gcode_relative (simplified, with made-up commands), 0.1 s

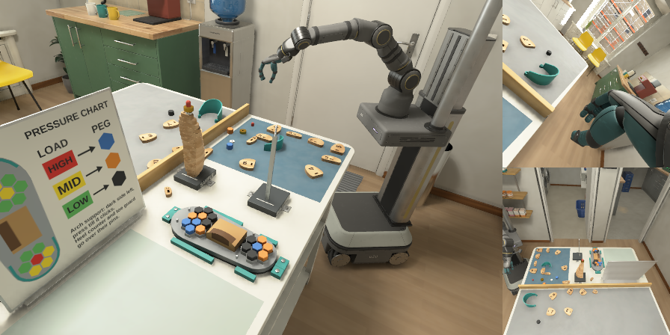R 659 15 164, 5 -6 -100, 78 -63 8, 26, tips 13 20 105, 18 59 106, 4 59 106. Base. Camera 865 1247 596, -11 -81 -58, -99 9 7

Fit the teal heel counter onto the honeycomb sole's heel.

G91 G1 X0.5 Y-1.1 Z-0.3 A0.0 B0.0 C0.0 S26.6
M100 (base) 13.7 -17.0 1.9
